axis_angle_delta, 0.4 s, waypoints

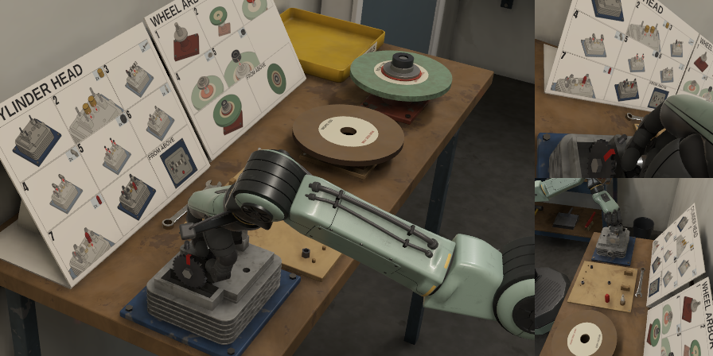R 591 241 109, 7 -2 -100, 93 -36 7, 4, tips 23 39 129, 26 73 130, 8 52 89, -13 48 79. Camera -161 905 918, 58 -60 -55, -69 -72 5

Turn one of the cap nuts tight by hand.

position: 1.8 -2.1 0.2; rotation: -0.20 0.12 -0.97 1.4; gripper: 0.4; thumb: 0.0 0.0 0.0; index: -0.3 0.1 0.1; middle: 0.0 0.0 0.0; ring: 0.0 0.0 0.0
